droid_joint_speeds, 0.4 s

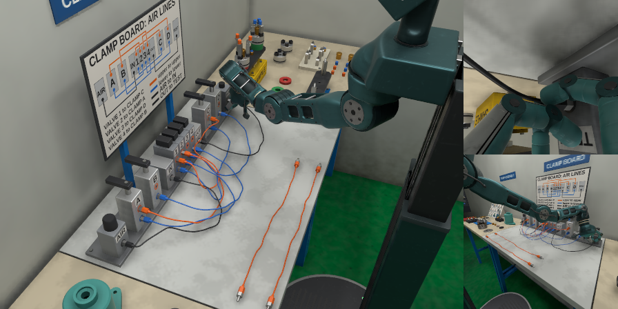R joints 31 55 43 -34 -97 -30, 585 -406 35, 39 -46 -80, 92 17 35, 16, tips 0 29 103, 8 4 131, -10 6 132. Torso joints 625. Base. Camera 27 923 973, 31 -71 -64, -92 -40 0

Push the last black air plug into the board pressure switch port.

[0.05, -0.26, 0.58, -0.01, -0.23, -0.21, 0.90, 0.000, 0.000, 0.000, 0.000, 0.000, 0.000, 0.000, 0.000, 0.000, 0.000, 0.001, 0.000, 0.006]
